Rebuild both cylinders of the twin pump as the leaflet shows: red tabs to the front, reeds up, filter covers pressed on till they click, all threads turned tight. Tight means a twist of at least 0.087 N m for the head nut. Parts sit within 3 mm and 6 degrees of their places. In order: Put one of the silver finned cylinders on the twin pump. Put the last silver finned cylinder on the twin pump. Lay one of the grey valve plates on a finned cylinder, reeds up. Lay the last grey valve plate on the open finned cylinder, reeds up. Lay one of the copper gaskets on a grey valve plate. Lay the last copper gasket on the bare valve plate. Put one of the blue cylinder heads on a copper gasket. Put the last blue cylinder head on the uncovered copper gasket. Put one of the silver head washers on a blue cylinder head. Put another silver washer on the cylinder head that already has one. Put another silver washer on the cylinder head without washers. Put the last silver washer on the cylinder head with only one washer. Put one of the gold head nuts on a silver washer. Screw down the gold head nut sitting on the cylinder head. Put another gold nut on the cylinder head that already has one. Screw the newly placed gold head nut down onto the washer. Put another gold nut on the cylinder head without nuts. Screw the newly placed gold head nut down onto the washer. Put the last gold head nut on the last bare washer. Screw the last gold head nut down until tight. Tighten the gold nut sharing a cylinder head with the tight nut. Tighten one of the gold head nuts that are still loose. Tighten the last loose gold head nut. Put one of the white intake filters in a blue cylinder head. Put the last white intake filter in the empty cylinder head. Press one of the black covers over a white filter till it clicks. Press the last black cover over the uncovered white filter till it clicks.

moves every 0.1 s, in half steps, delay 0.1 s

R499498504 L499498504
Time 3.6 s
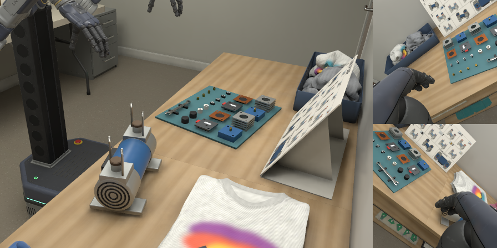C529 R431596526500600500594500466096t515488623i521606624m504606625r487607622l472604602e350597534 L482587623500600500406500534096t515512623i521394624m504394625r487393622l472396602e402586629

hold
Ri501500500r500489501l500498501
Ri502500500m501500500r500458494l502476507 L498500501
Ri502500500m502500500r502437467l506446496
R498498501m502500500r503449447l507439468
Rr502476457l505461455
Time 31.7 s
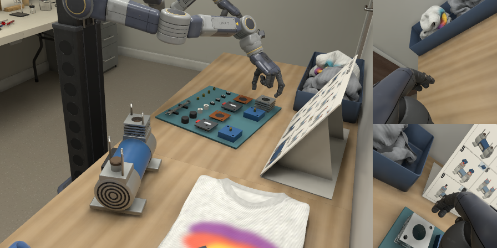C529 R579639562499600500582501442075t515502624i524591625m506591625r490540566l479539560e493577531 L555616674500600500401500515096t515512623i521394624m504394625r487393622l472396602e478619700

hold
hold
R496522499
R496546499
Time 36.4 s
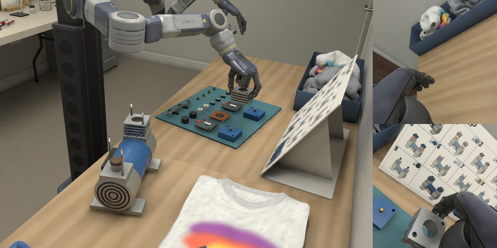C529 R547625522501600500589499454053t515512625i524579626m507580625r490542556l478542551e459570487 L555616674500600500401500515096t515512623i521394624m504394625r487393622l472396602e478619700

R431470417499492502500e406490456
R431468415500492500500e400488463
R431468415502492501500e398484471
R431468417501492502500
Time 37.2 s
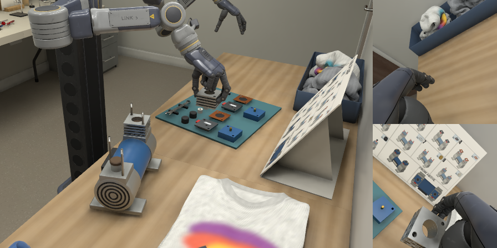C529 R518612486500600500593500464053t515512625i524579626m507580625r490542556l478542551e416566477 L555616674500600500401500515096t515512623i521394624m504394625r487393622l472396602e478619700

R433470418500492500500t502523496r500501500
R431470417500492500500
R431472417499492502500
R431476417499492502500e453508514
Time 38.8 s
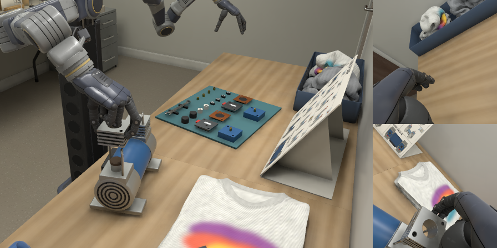C529 R466605422500600500599500484053t515512624i524579626m507580625r490543556l478542551e395571482 L555616674500600500401500515096t515512623i521394624m504394625r487393622l472396602e478619700

hold
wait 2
R499498504
R500496506 L499500502
hold
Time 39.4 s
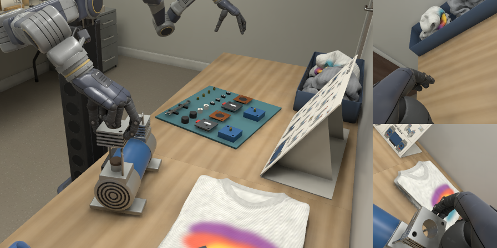C529 R466605422500600500599500484053t515512624i524579626m507580625r490543556l478542551e395571482 L555616674500600500401500515096t515512623i521394624m504394625r487393622l472396602e478619700

hold
hold
R500504500502500499500
R501512498503500497500
R500514500
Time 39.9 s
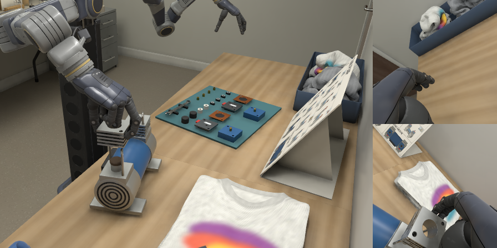C529 R467605422500600501599500484053t515512624i524579626m507580625r490543556l478542551e396572482 L555616674500600500401500515096t515512623i521394624m504394625r487393622l472396602e478619700

R498510501
R497504503
hold
hold
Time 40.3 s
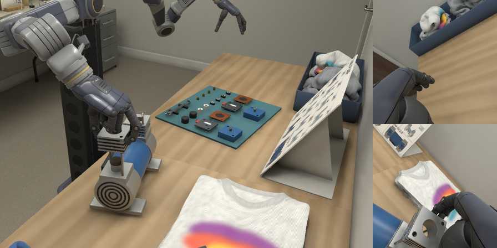C529 R467608422501600501599499484053t515512624i524579626m507580625r490543556l478542551e396573483 L555616674500600500401500515096t515512623i521394624m504394625r487393622l472396602e478619700

hold
R499512502
R499526502
R499536502t503523496m499488497e499516502
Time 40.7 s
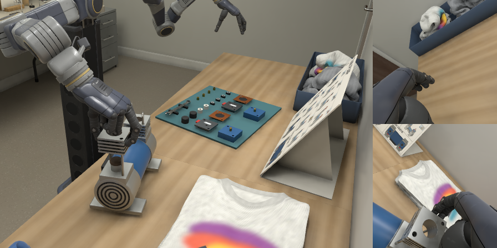C529 R467612422501600501599499484053t515512624i524579626m507580625r490543556l478542551e396575483 L555616674500600500401500515096t515512623i521394624m504394625r487393622l472396602e478619700

R498538501e499516502
R498538501e502518501
R499538502e501518502
R499534502
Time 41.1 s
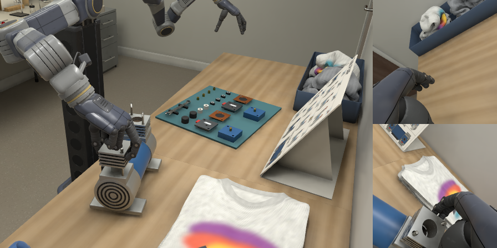C529 R467620422501600501599499484053t517512624i524579626m506579625r490543556l478542551e395579483 L555616674500600500401500515096t515512623i521394624m504394625r487393622l472396602e478619700

R499528502
R499516502
hold
Rt500523496m500489497
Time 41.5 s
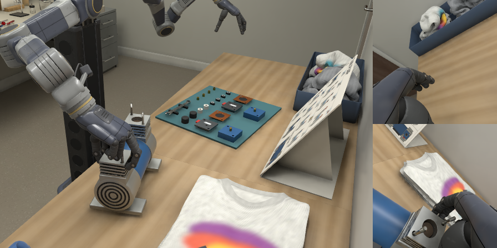C529 R467624422501600501599499484053t517512624i524579626m506579625r490543556l478542551e396581484 L555616674500600500401500515096t515512623i521394624m504394625r487393622l472396602e478619700

hold
Rt500518498i500491499m500492498
Rt500506500i500497500m500497500
Rt500499500i500501500m500501500
Rt500498500i500502500m500502500
Rt500497500i500504500m500503500
Rt500497500i500504500m500504500
Rt500490500i500511500m500512500r500498503l500498503
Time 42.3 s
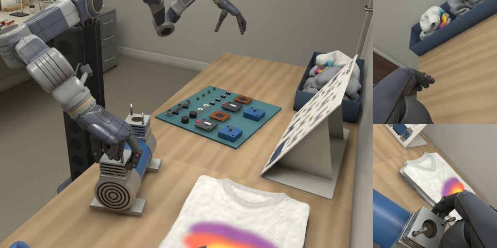C529 R467624422501600501599499484059t516508624i524583626m506582625r490543556l478542551e396581484 L555616674500600500401500515096t515512623i521394624m504394625r487393622l472396602e478619700

Rt499490500i500512500m500513500r500499503l500499503
Rr500498507l501498506
Rr500500504l501499503
Rr500499503
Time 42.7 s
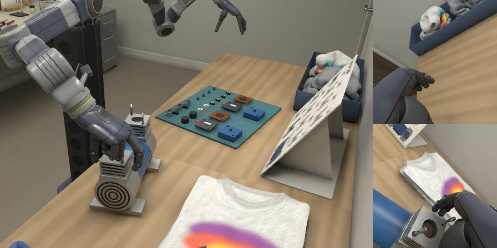C529 R467624422501600501599499484082t516498624i524595626m506595625r490541561l478540555e396581484 L555616674500600500401500515096t515512623i521394624m504394625r487393622l472396602e478619700

Rr500500502l500500502
R498494501t500501500
R498470501r500500502
R499442504r500500502l500500502
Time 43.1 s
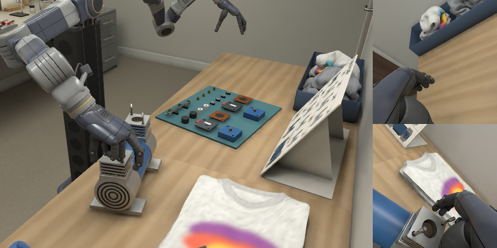C529 R467622421501600501599499484082t515498624i524595626m506595625r490541564l478540558e396580484 L555616674500600500401500515096t515512623i521394624m504394625r487393622l472396602e478619700

R503418511e495456495
R509408519500502500500r500499501
R523424545499504502500l501499501
R541450573500506500500
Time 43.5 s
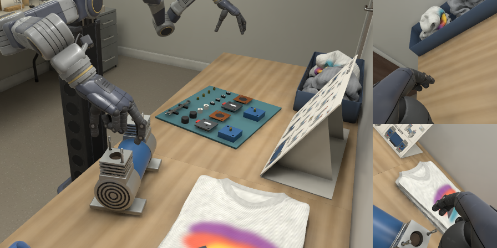C529 R469604426501600501598499483082t515499624i524595626m506595625r490540566l478539560e394572483 L555616674500600500401500515096t515512623i521394624m504394625r487393622l472396602e478619700

R548474585500508500500e477486508
R550490590500508500500
R552500593500508500500
R552506591500508500500e500494500
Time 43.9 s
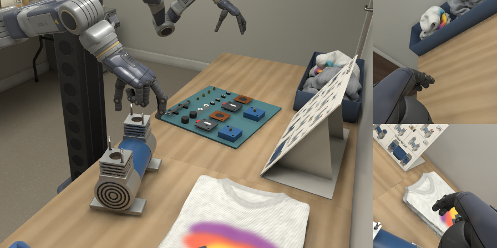C529 R481601446500600500597500477082t515499624i524595626m506595625r490540566l479539560e389570485 L555616674500600500401500515096t515512623i521394624m504394625r487393622l472396602e478619700

R552510591500508500500e505490497
R550514590500508500500e510488494
R550520590500508500500e519492491
R550522590501508498500e528492487 Le501500502
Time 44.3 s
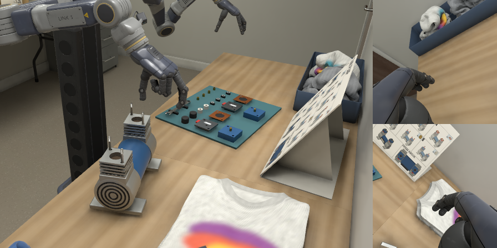C529 R492605465500600500596500471082t515499624i524595626m506595625r490540566l479539560e392568484 L555616674500600500401500515096t515512623i521394624m504394625r487393622l472396602e479619700

R549526588501508498500e537494487
R550530586500508500500e548494484
R550532586500508500500e557496480 Le498500499
R550530586501510498500e567500483 Le500498500
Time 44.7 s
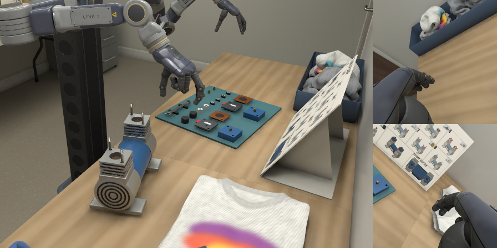C529 R504611484500600500594500465082t515499624i524595626m506595625r490540566l479539560e402566480 L555616674500600500401500515096t515512623i521394624m504394625r487393622l472396602e478619700

R549530588501510498500e577504483 Le500498500
R547532587500508500500e588506488
R548532585500508500500e595512492 Le503504495
R550532586500508500500e602516498
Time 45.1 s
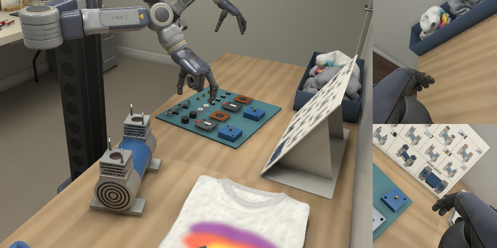C529 R515618503500600500591500459082t515499624i524595626m506595625r490540566l479539560e420568477 L555616674500600500401500515096t515512623i521394624m504394625r487393622l472396602e478619699

R549532588502508501500e608520508
R550528586501508498500e606516516
R548530585501508498500e607518526
R547532587500508500500e610522538
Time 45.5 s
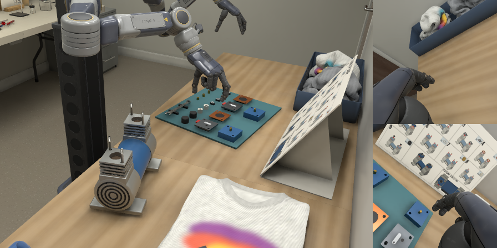C529 R526626522500600500589500454082t515499624i524595626m506595625r490540566l479539560e444572481 L555616674500600500401500515096t515512623i521394624m504394625r487393622l472396602e479619699

R550530586500510500500e607524547
R550530586500508500500e600522553
R548530585501508498500e593520562
R548532585501508498500e585522568
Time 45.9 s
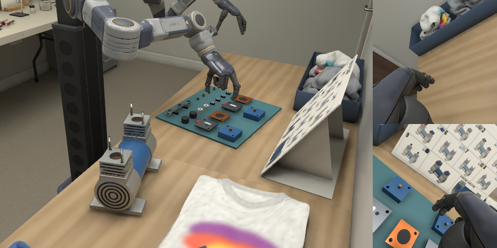C529 R538633541500600500585500448082t515499624i524595626m506595625r490540566l479539560e466576492 L555616674500600500401500515096t515512623i521394624m504394625r487393622l472396602e479619699

R548532583501508498500e579520575
R543532578500508500500
R532530560
R519528538501502498500
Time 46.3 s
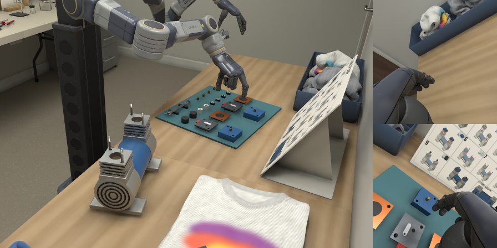C529 R547640557499600500582501443082t515499624i524595626m506595625r490540566l479539560e481581508 L555616674500600500401500515096t515512623i521394624m504394625r487393622l472396602e479619699

R506516516501502498500
R499504502
hold
hold
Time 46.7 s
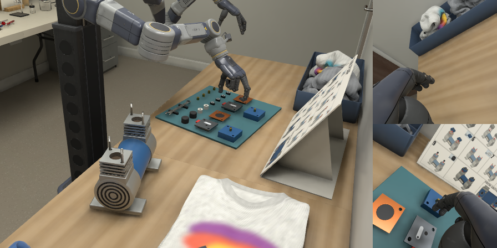C529 R549642559500600500582500443082t515499624i524595626m506595625r490540566l479539560e482583510 L555616674500600500401500515096t515512623i521394624m504394625r487393622l472396602e479619699

hold
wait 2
R497500497
hold
hold
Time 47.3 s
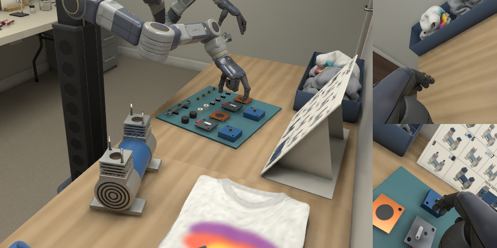C529 R548643559500600500582500443082t515499624i524595626m506595625r490540566l479539560e482583510 L555616674500600500401500515096t515512623i521394624m504394625r487393622l472396602e479619699

hold
R496514499
R496530499
R499536498e500512506
R499536498
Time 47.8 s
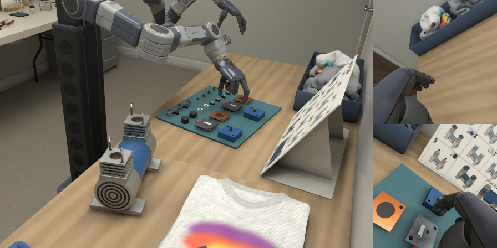C529 R548648559500600500582500443082t515499624i524595626m506595625r490540566l479539560e481585510 L555616674500600500401500515096t515512623i521394624m504394625r487393622l472396602e479619699

R496532499
R496526501
R498514499
hold
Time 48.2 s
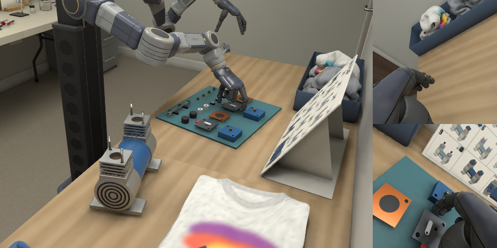C529 R548654559500600500582500443082t515499624i524595626m506595625r490540566l479539560e481588511 L555616674500600500401500515096t515512623i521394624m504394625r487393622l472396602e478619699

hold
hold
Rt500505500i500496500m500495500
hold
Ri500496500m500495500
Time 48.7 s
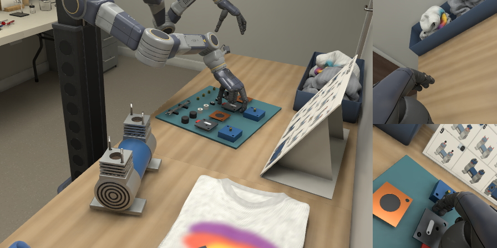C529 R548654559500600500582500443075t515502625i524592626m506592625r490540566l479539560e481588511 L555616674500600500401500515096t515512623i521394624m504394625r487393622l472396602e479619699

Rt500504500i500496500m500495500
Rt499504500i500496500m500495500
Rt500504500i500496500m500495500
Rt500504500i500496500m500495500
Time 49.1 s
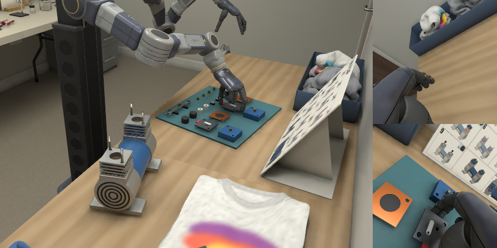C529 R548654559500600500582500443065t515506624i524587626m506586625r490540566l479539560e481588511 L555616674500600500401500515096t515512623i521394624m504394625r487393622l472396602e479619699

Rt500499500i500496500m501500500
Ri500496500m500501500
Rt500506500i500499500m500497500l500500499
Rt501517499i499496500m500492499r500501498l500500498
Rt501527498i499491500m500488498r500500497l501500497
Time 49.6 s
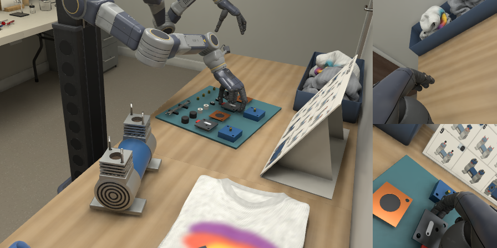C529 R548654559500600500582500443063t515507624i524585626m506585626r490540565l479539559e481588511 L555616674500600500401500515096t515512623i521394624m504394625r487393622l472396602e479619699

Rt501526497i499489499m500488497r500500497
Rt501526497i499487499m499486497r500500497l501501497
Rr500500497
Rr500500497l500500498
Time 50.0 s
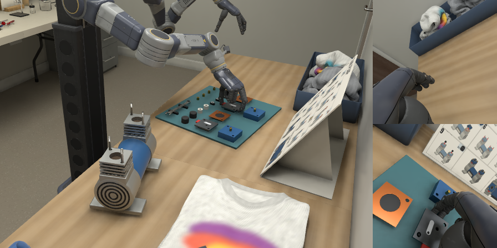C529 R548654559500600500582500443062t515509625i524585625m506585625r490540561l479540555e481588511 L555616674500600500401500515096t515512623i521394624m504394625r487393622l472396602e479619699

Rr500500497l500500498
R497488497
R493470494m500486498r500501497l500501498
R482454481500498500500e489474472
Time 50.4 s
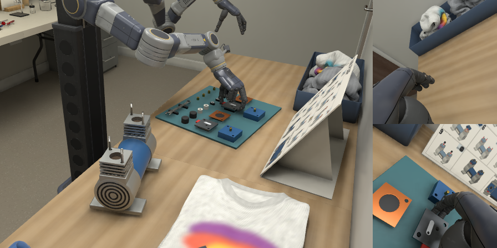C529 R548651559500600500582500443062t515509625i524585625m506585625r490540559l479540553e481587510 L555616674500600500401500515096t515512623i521394624m504394625r487393622l472396602e479619699

R462446457500494500500e468470448
R448446439500490500500r499501499l500501499e446470430
R442450431500490500500e435470427
R439452428500490500500e425470430
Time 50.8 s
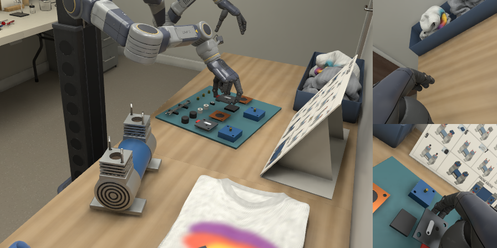C529 R538640547501600500585500448062t515509625i524585625m506585625r490541557l478541552e470580496 L555616674500600500401500515096t515512623i521394624m504394625r487393622l472396602e478619699

R439454428500488500500r500501499l500501499e414470434
R440454428500488500500e410468443
R440454430499490502500e406470450
R438452430499490502500e399468459
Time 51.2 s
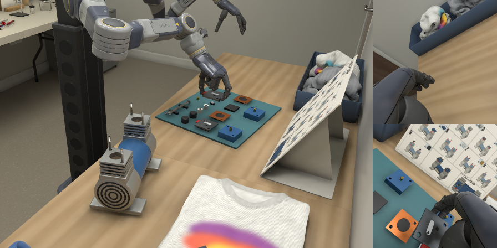C529 R524628529500600500590500456062t515509625i524585625m506585625r490542556l478542551e450573483 L555616674500600500401500515096t515512623i521394624m504394625r487393622l472396602e478619699

R439454428500490500500e391466467
R440454428500490500500e386470476
R440454430502490501500e382470485
R440454430502490501500
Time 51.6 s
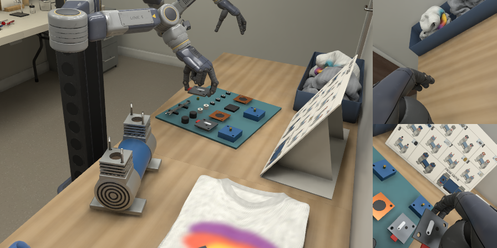C529 R512619516501600500592499462062t515509625i524585625m506585625r490542556l478542551e424566477 L555616674500600500401500515096t515512623i521394624m504394625r487393622l472396602e479619699

R440454428499490502500
R439454428499490502500
R439458428500490500500e394486526
R437464427500488500500
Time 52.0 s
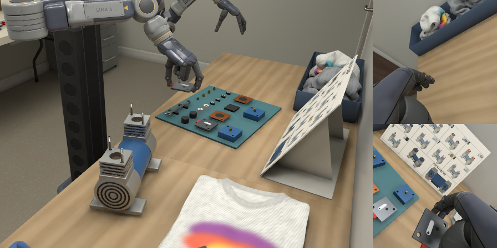C529 R499610500500600500595500469062t515509625i524585625m506585625r490542556l478542551e399563481 L555616674500600500401500515096t515512623i521394624m504394625r487393622l472396602e479619699

R435470425500488500500
R436482423500488500500
R434494422499490502500e437522535
R434504422499490502500e450524532
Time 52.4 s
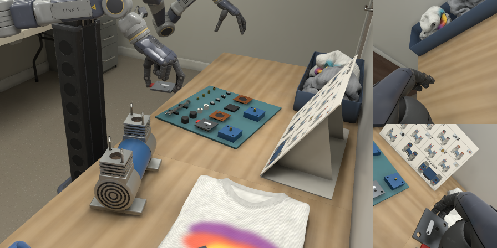C529 R485606483500600500597500477062t515509625i524585625m506585625r490542556l478542551e382566489 L555616674500600500401500515096t515512623i521394624m504394625r487393622l472396602e479619699

R435512425500488500500e459530530
R445516436500490500500
R460518454
R478518475498496501500t500525496r500501500
